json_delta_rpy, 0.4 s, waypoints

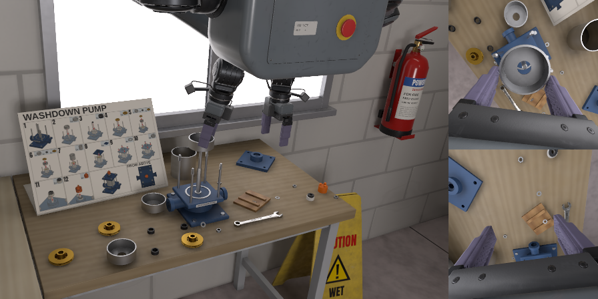R 362 -273 986, 0 -1 -100, -100 0 0, 94. L 341 -14 1025, 14 16 -98, 76 -64 0, 75. Base. Camera -747 577 1570, 78 -47 -42, -48 -87 9

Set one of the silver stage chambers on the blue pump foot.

{"right": {"position": {"x": 0.0, "y": 0.1, "z": 0.0}}, "left": {"position": {"x": 0.9, "y": -1.1, "z": -92.1}, "grip": 0.76}}
